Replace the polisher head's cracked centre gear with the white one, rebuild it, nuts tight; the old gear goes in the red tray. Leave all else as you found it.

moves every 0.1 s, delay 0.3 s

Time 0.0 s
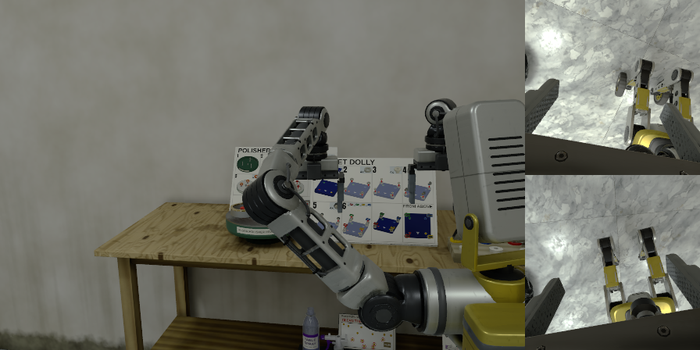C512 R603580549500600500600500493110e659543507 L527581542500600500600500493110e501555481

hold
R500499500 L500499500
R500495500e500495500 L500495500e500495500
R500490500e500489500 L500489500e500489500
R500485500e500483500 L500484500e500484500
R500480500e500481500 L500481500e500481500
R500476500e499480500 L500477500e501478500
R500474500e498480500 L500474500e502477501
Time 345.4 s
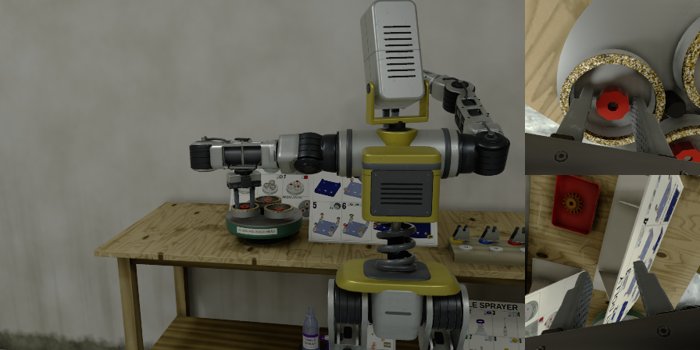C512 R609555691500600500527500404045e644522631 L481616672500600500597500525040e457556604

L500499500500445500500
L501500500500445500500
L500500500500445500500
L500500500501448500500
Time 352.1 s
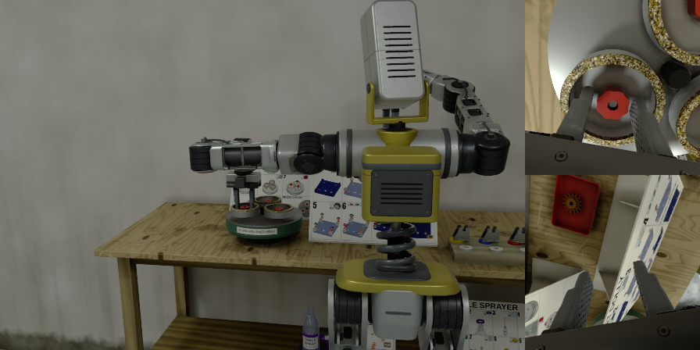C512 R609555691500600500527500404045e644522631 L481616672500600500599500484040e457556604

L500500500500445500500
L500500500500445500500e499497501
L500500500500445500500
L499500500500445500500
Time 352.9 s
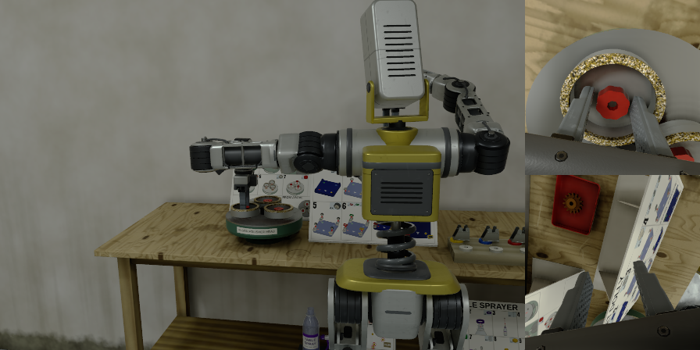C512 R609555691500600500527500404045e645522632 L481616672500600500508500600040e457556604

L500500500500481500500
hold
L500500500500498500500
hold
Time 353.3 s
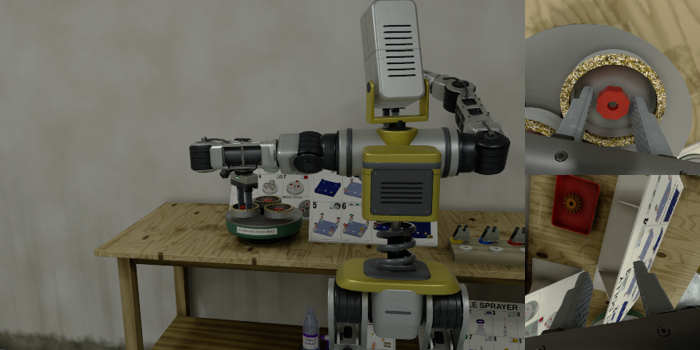C512 R609555691500600500527500404045e645522632 L481616672500600500446500584040e457556604

L500500500500500500460
hold
hold
hold
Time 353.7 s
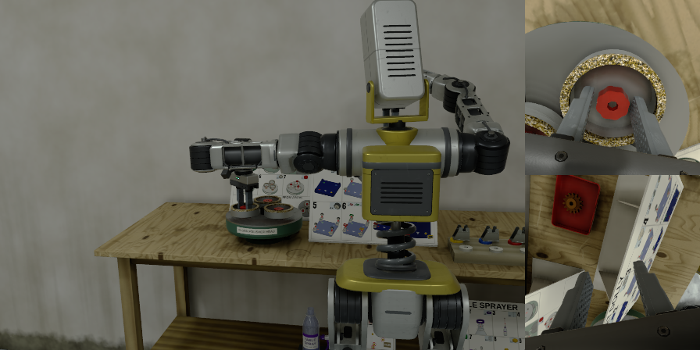C512 R609555691500600500527500404045e645522632 L481616672500600500443500582038e457556604

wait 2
L500500500500524500500
L500500500500547500500
L500500500500554500500
L500500500500555500500
L500500500500555500500
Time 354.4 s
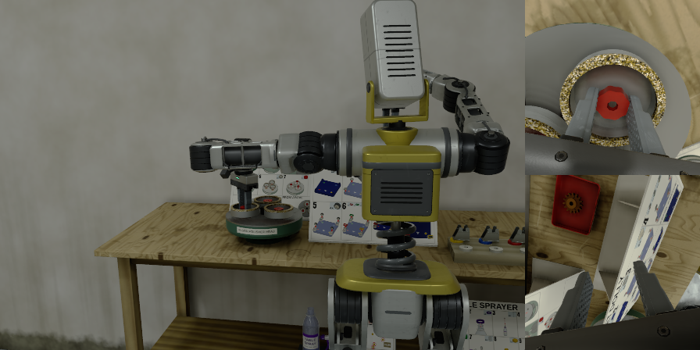C512 R609555691500600500527500404045e645522632 L481616672500600500455500589030e457556604

L500500500500555500500
L500500500500555500500
L500500500500555500500
L500500500500555500500
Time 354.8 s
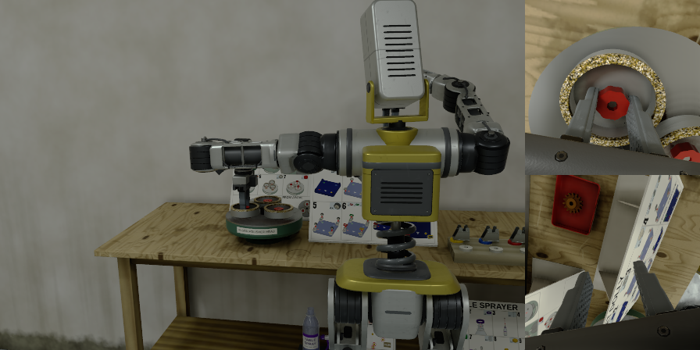C512 R609555691500600500527500404045e645522632 L481616672500600500535500594030e457556604

L500500500500555500500
L500500500500555500500
L500500500500555500500
L500500500500555500500
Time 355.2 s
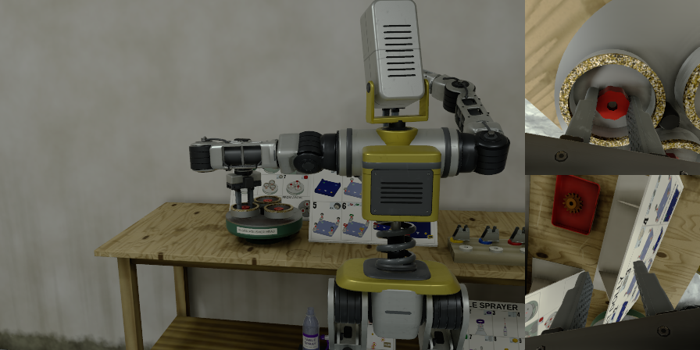C512 R609555691500600500527500404045e645522632 L481616672500600500593500537030e457556604

L500500500500555500500
L500500500500555500500
L500500500500555501500
L500500500500555501500
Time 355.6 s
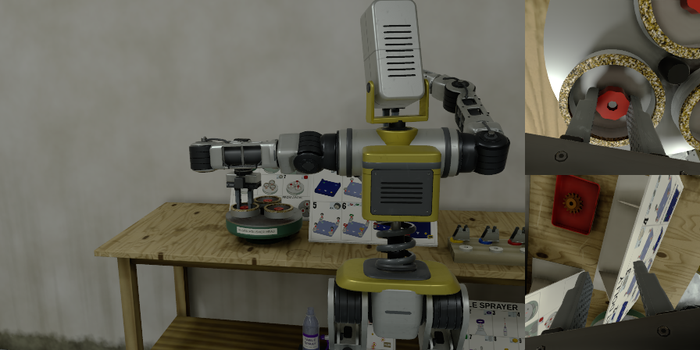C512 R609555691500600500527500404045e645522632 L481616672500600500590500456030e457556604

L500500500500555500500
L500500500500555500500
L500500500500555500500
L500500500500555500500
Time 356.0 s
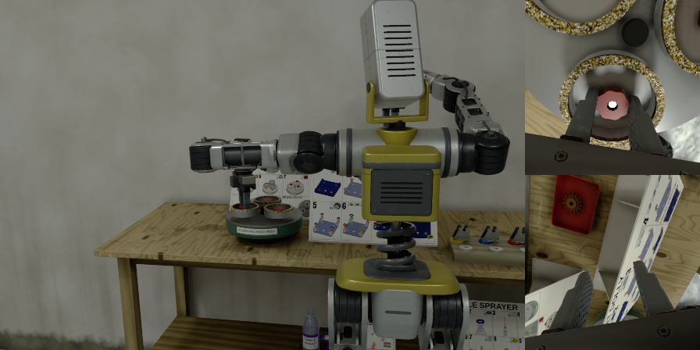C512 R609555691500600500527500404045e645522632 L481616672500600500528500404030e457556604

L500500500500555500500
L500500500500555500500
L500500500500555500500
L500500500500555500500
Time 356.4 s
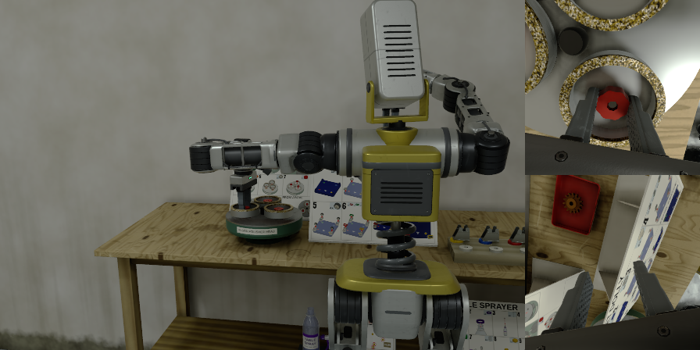C512 R609555691500600500527500404045e645522632 L481616672500600500447500415030e457557604

L500500500500552500500
L500500500500537500500
L500500500500519500510
L500500500500507500500
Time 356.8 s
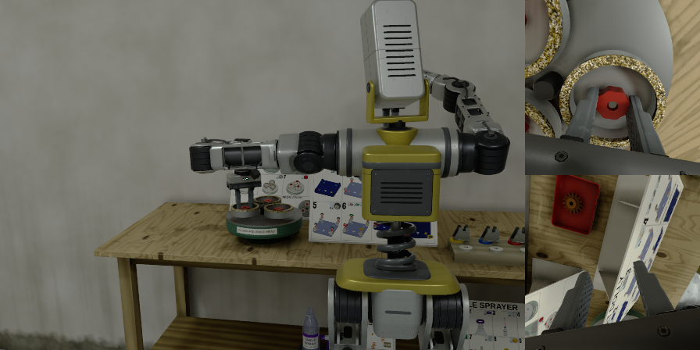C512 R609555691500600500527500404045e645522632 L481617672500600500402500482030e457557604

hold
hold
hold
hold
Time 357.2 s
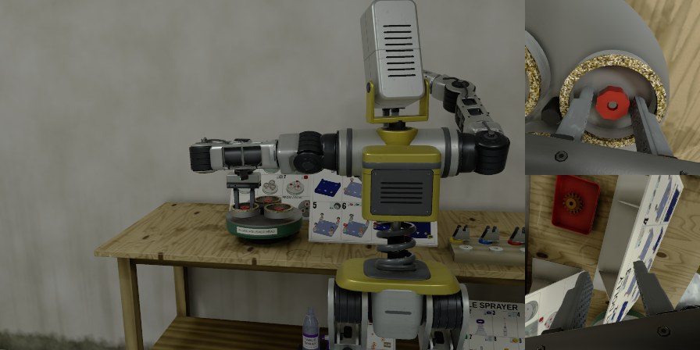C512 R609555691500600500527500404045e645522632 L481617672500600500402500518040e457557604

L500500500500477500500
L500500500500454500500
L500500500500446500500
L500500500500445500500
L500500500500445500500
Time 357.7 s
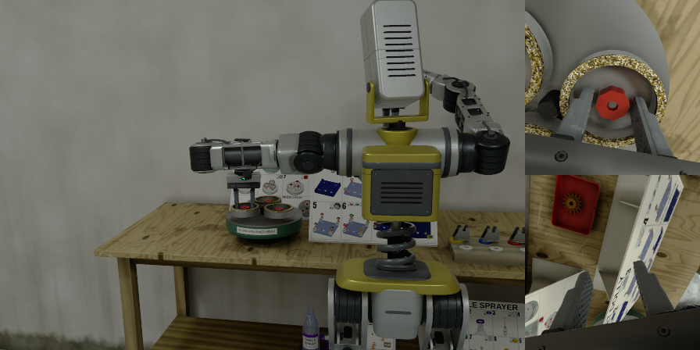C512 R609555691500600500527500404045e645522632 L481617672500600500400500504040e457557604

L500499500500445500500
L500499500500445500500
L500500500500445500500
L500501500500445500500
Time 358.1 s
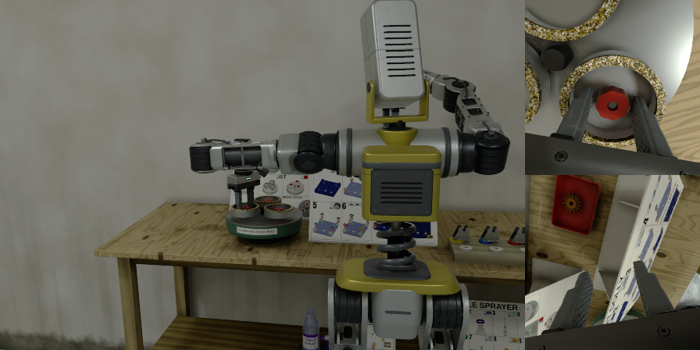C512 R609555691500600500527500404045e645522632 L481617672500600500437500422040e457557604

L500500500500445500500
L500500500500445500500
L500500500500445500500
L500500500500445500500
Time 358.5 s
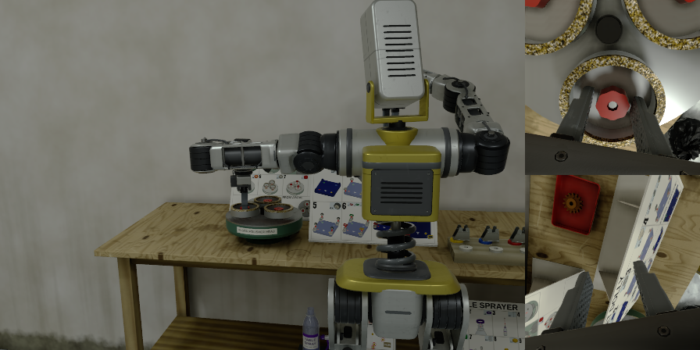C512 R609555691500600500527500404045e645522632 L481617672500600500515500401040e457557604

L500500500500445500500
L500500500500445500500
L500500500500445500500
L500500500500445500500
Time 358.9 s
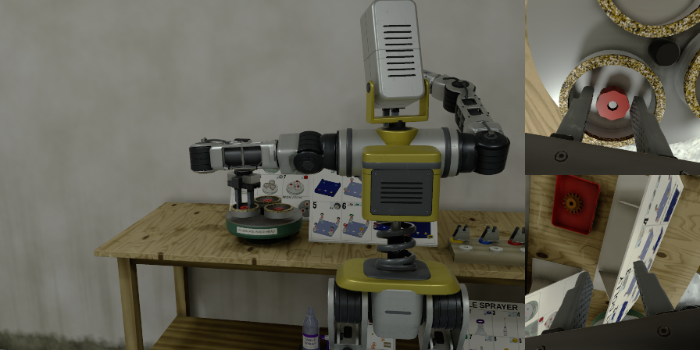C512 R609555691500600500527500404045e645522632 L481616672500600500583500445040e457557604

L500500500500445500500
L500500500500445500500
L500500500500445500500
L500500500500446500500
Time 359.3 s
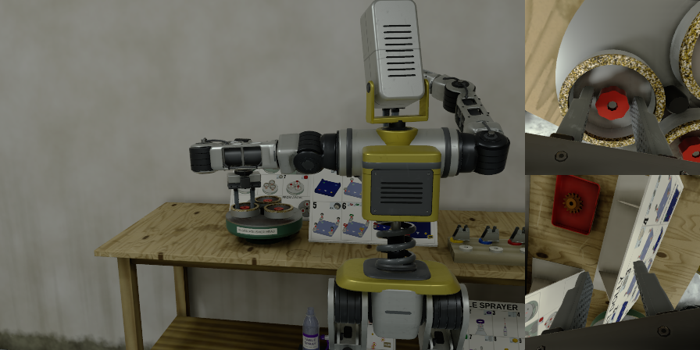C512 R609555691500600500527500404045e645522632 L481616672500600500597500525040e457557604

L500500500500446500500e499496500
L500500500500445500500
L500499500501445500500
L500501499500445500500
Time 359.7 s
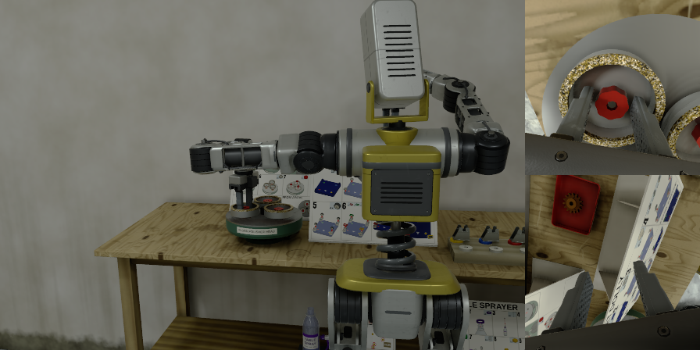C512 R609555691500600500527500404045e645522632 L481617672500600500547500588040e457557604

L500500500500448500500
L500500500500464500500
L500500500501481500500
L500500500501492500500
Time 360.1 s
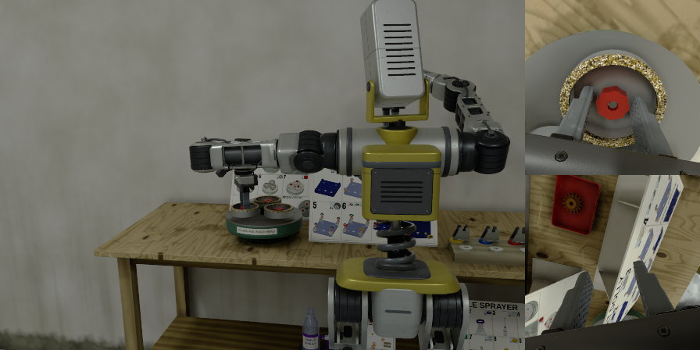C512 R609555691500600500527500404045e645522632 L481616672500600500467500594040e457556604

hold
hold
L500500500500501500460
hold
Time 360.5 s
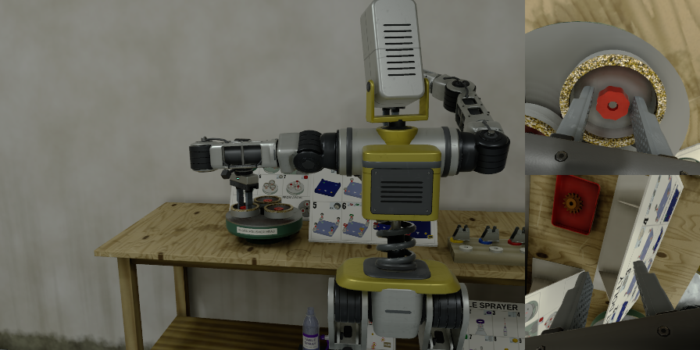C512 R609555691500600500527500404045e645522632 L481616672500600500443500582040e457556604

hold
hold
hold
hold
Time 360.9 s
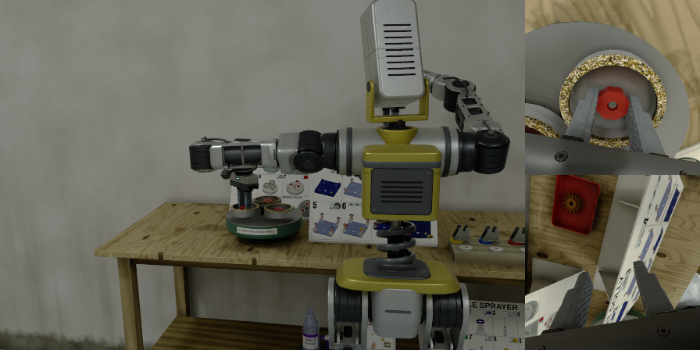C512 R609555691500600500527500404045e645522632 L481617672500600500443500582030e457556604

L500500500499523500500
L500500500499546500500
L500500500500554500500
L500500500500555500500
L500500500500555500500
L500500500499555500500
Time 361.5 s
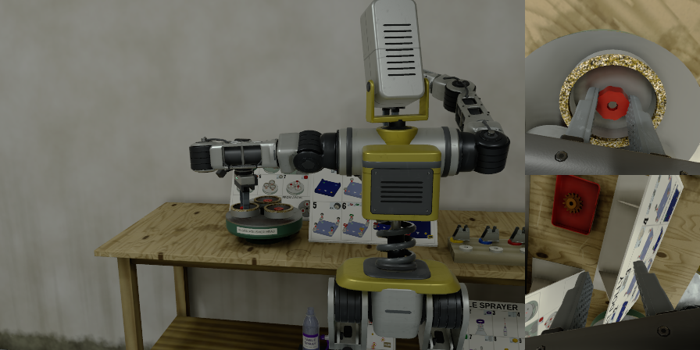C512 R609555691500600500527500404045e645522632 L481617672500600500484500599030e457556604

L500500500499555500500
L500500500499555500500
L500500500499555500500
L500500500500555500500
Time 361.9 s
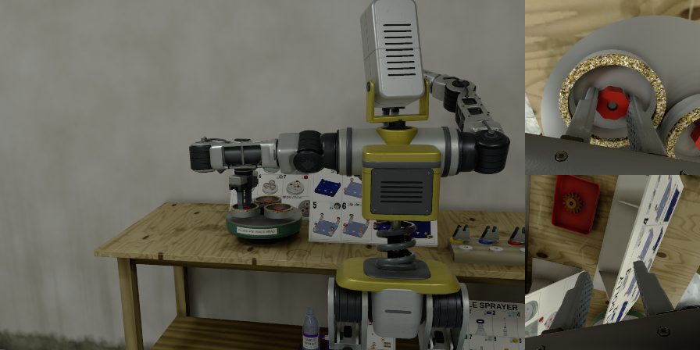C512 R609555691500600500527500404045e645522632 L481617672500600500562500578030e457556604

L500500500500556500500
L500500500500556500500
L500500500500555500500
L500500500500555500500
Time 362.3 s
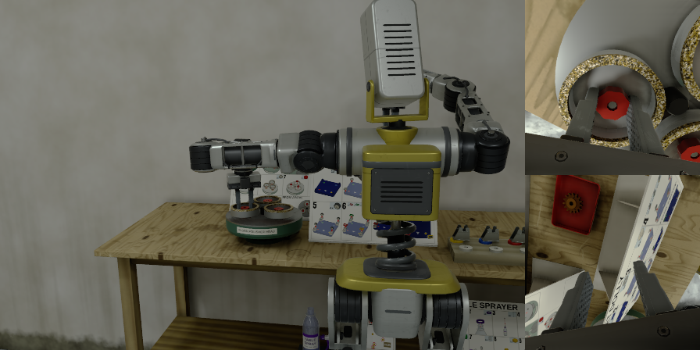C512 R609555691500600500527500404045e645522632 L481617672500600500600500506030e457556604

L500500500500555500500
L500500500500555500500
L500500500500555500500
L500500500500555500500
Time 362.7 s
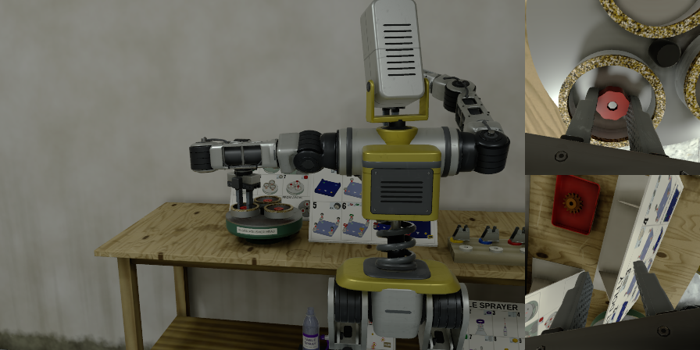C512 R609555691500600500527500404045e645522632 L481617672500600500571500430030e457556604

L500500500500555500500
L500500500500555500500
L500500500500555500500
L500500500500554500500
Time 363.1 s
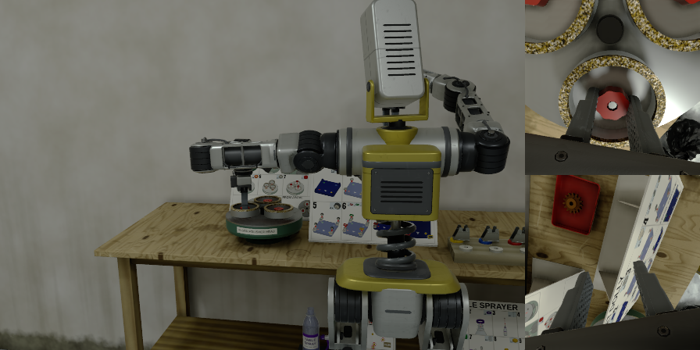C512 R609555691500600500527500404045e645522632 L481617672500600500496500400030e457557604

L500500500500548500500
L500500500500540500500
L500500500500534500500
L500500500500530500500
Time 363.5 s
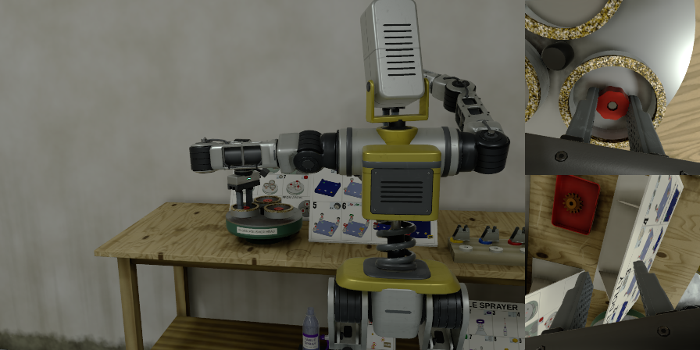C512 R609555691500600500527500404045e645522632 L481617672500600500431500428030e457557604

L500500500500525500500
L500500500500521500500
L500500500500513500500
hold
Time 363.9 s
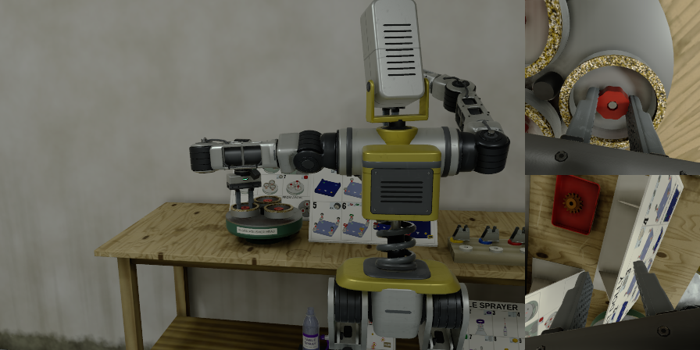C512 R609555691500600500527500404045e645522632 L481617672500600500403500476030e457557604

hold
L500500500500503500511
hold
hold
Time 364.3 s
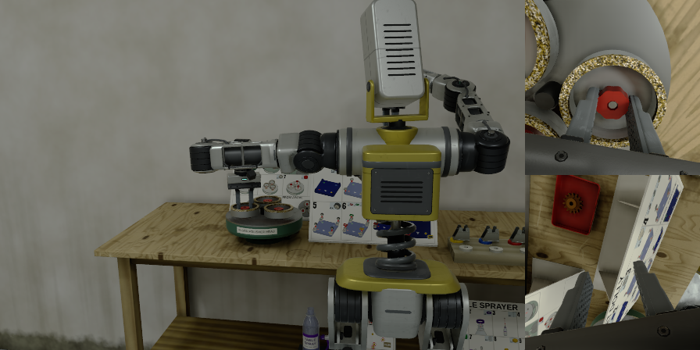C512 R609555691500600500527500404045e645522632 L481617672500600500401500488030e457557604

hold
hold
hold
L500493500500496500500
